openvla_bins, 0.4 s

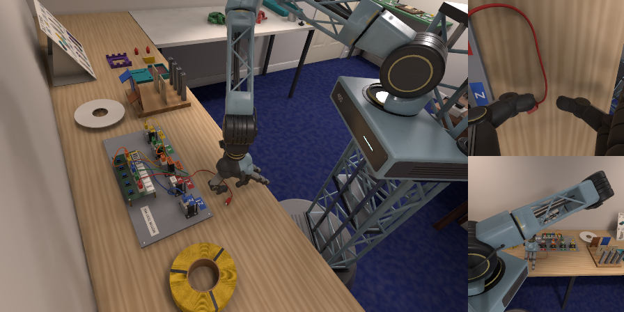R -9 113 904, -8 67 74, 91 -26 33, 31, tips 0 -28 158, 30 122 159, 0 26 160, -30 125 157. Base. Camera 762, 12 -68 -72

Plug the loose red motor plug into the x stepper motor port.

131 139 103 122 151 157 51 128 128 128 128 128 128 128 128 128 128 128 128 128 128 128
